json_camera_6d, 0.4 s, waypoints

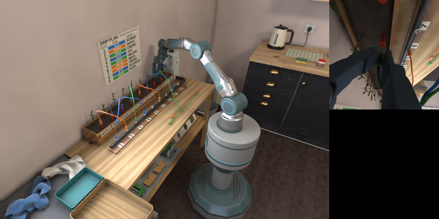R -68 -274 1735, -27 92 27, 69 38 -61, 12. Base. Camera 1001, -1 -80 -60
{"arm": {"position": [-0.068, -0.274, 1.735], "rotation": [0.669, -0.025, 0.743, 0.693, 0.380, -0.612], "gripper": 0.012}, "base": [0.000, 0.000, 0.000]}

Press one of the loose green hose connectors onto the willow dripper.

{"arm": {"position": [-0.073, -0.250, 1.744], "rotation": [0.667, 0.006, 0.745, 0.689, 0.376, -0.620], "gripper": 0.000}, "base": [0.000, 0.000, 0.000]}
